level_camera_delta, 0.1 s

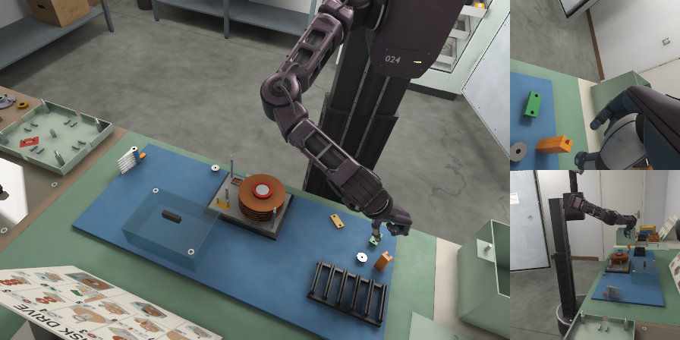R 339 649 394, 13 96 -27, 94 -3 34, 18, tips 12 18 104, 13 61 106, 6 36 62, -9 34 55, -18 33 50. Base. Camera 799, 4 74 67, 100 -5 0

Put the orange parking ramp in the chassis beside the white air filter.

R519508487495479501499t500500500i500500500m500500500r500500499l500500500 B500500500
